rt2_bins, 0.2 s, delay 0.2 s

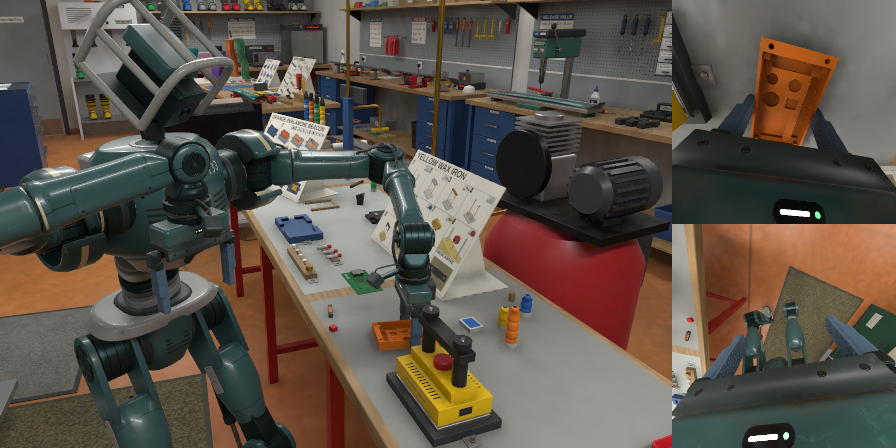R 326 -135 232, 0 0 -100, 0 -100 0, 110. L 469 264 22, -1 0 -100, -74 67 1, 75. Base. Camera 972 -554 622, -61 71 -36, 76 65 -1

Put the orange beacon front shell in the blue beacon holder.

0 128 128 128 128 128 128 0 99 136 146 128 128 134 103 128 128 128
